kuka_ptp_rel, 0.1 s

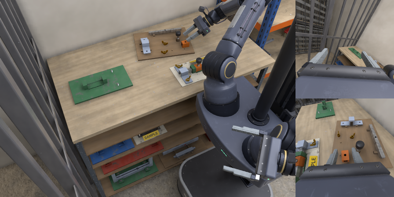R joints -13 -50 -118 92 22 63 56, -36 -602 74, 80 -18 -57, -22 -98 0, 45. L joints 35 -29 -9 149 72 76 65, 284 164 312, 69 -72 -7, -68 -68 29, 110. Torso joints 525. Base. Camera 635 415 1003, -24 -59 -77, -90 42 -4

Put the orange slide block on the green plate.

R: PTP_REL {A1 -0.65, A2 -0.85, A3 -0.44, A4 0.02, A5 -0.34, A6 -0.80, A7 -0.38}
